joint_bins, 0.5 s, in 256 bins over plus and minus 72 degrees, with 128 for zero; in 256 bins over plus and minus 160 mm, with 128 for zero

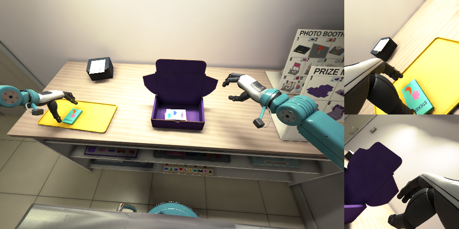R joints 34 51 -38 107 51 -20 4, 574 -186 160, 50 36 -79, 64 46 62, 40, tips 15 19 125, 21 74 126, 4 74 125. L joints 32 74 -39 84 81 -38 -7, 502 505 56, 0 0 -100, -99 15 0, 92, tips 15 8 124, 21 -97 127, 4 -102 125. Torso joints 279. Base. Head 5 54. Camera 152 6 564, 58 5 -81, 8 -100 0

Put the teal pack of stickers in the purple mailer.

128 128 128 128 128 128 128 105 128 128 128 128 128 128 128 128 128 126 120 127 118 129 133 120 246 128 128 128 128 128 128 128 128 128 128 128 128 128 128 128
